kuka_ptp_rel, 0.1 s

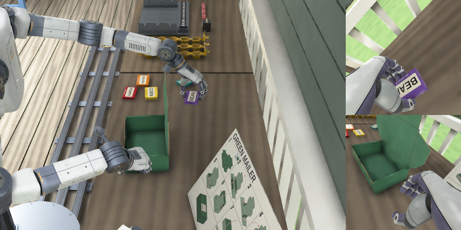R joints 13 73 -26 107 101 -49 -8, 457 -302 129, -20 37 -91, 88 47 0, 46, tips 15 16 124, 21 77 125, 4 77 125, -12 77 121, -28 80 109. L joints 68 17 -72 43 67 -45 2, 765 140 74, 0 0 -100, -92 39 0, 51, tips 16 -13 124, 21 -79 125, 4 -79 125, -12 -78 122, -28 -75 109. Torso joints 689. Base. Camera 408 -1395 1135, 14 79 -59, 98 -18 -1

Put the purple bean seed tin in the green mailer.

R: PTP_REL {A1 -0.11, A2 0.15, A3 0.03, A4 0.22, A5 -0.03, A6 0.15, A7 0.12}
L: PTP_REL {A1 0.55, A2 3.45, A3 -0.38, A4 7.16, A5 -1.90, A6 -2.45, A7 4.56}
L: GRIP(35.9)
